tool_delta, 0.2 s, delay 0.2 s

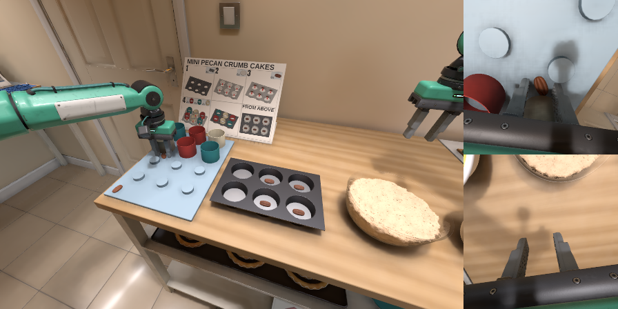R 472 241 389, 0 100 0, -95 0 30, 36. L -242 393 507, 0 100 0, -100 0 9, 33. Base. Head -1 38. Camera 1255, 0 62 79, 100 0 0

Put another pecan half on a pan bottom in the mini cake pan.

R500500500 L500500501500500500482 B500500500
